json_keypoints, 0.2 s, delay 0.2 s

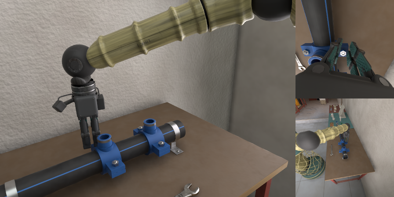R 841 40 100, 0 0 -100, 97 -24 0, 24. Camera 250 182 453, 80 -46 -37, -51 -86 -4
{"arm": {"points": [840.7, 39.4, 220.2, 819.7, 44.9, 100.1, 862.5, 34.4, 100.3]}}

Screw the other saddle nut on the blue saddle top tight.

{"arm": {"points": [835.9, 39.9, 218.8, 821.6, 39.5, 98.7, 850.6, 40.9, 98.8]}}
